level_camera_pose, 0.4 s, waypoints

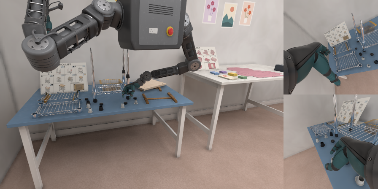R -106 430 1134, -28 78 -56, -89 1 45, 25, tips 15 19 124, 15 75 126, 6 44 74, -10 40 66. L -502 29 912, 0 100 0, 54 0 -84, 96, tips 15 12 123, 21 -106 124, 4 -106 125, -13 -107 122. Base. Camera 529, 1 34 94, 100 -2 0
R474608534472578444411501545025t500500500i500500500m500500500r500500500 L375507478500600500554500416096t500500500i500500500m500500500r500500500 B500500500

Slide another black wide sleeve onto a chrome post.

R434617533472578444411501545026 L374507478500600500555500416096
